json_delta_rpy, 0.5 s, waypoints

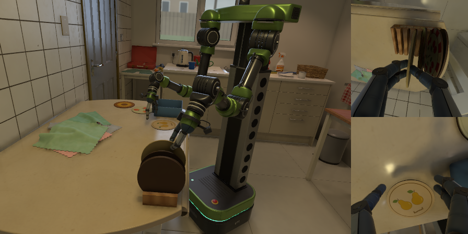R 485 -227 837, -1 -1 -100, -75 -66 1, 100, tips 0 -59 146, 12 58 146, -12 59 146. L 701 398 969, 28 -33 -90, 60 79 -11, 0, tips 0 7 145, 12 -8 147, -12 -8 146. Base. Camera 1073 967 1342, -51 -78 -36, -85 52 6

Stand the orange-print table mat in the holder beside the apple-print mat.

{"right": {"position": {"x": 0.1, "y": -0.2, "z": -0.1}, "grip": 0.79, "thumb": {"thumb_x": 0.0, "thumb_y": 0.1, "thumb_z": 0.1}, "index": {"index_x": 0.0, "index_y": 0.3, "index_z": 0.0}, "middle": {"middle_x": 0.0, "middle_y": -0.2, "middle_z": 0.1}}, "left": {"position": {"x": -0.6, "y": 0.0, "z": -3.6}, "thumb": {"thumb_x": 0.0, "thumb_y": -26.0, "thumb_z": -15.0}, "index": {"index_x": 0.0, "index_y": 28.0, "index_z": -16.0}, "middle": {"middle_x": 0.0, "middle_y": 27.0, "middle_z": -16.0}}, "base": {"forward": -0.1, "left": 0.0, "turn_left": 0.0}}
